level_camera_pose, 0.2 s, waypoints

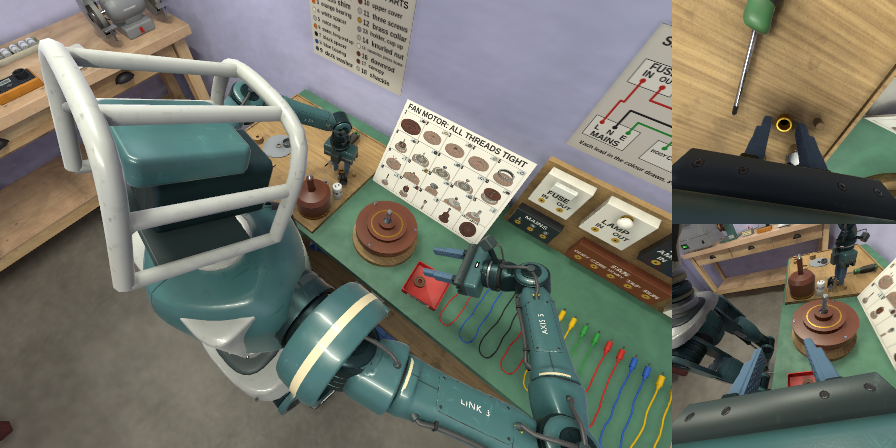R 217 716 322, -74 50 44, 52 0 86, 55. L -7 894 776, 0 100 0, 87 0 -50, 34. Base. Camera 928, -3 85 52, 100 3 0
R554679331426550544552500586055 L498724444500600500587500450034 B500500500

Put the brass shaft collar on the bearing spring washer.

R554679330 L498725444500600500587500451034
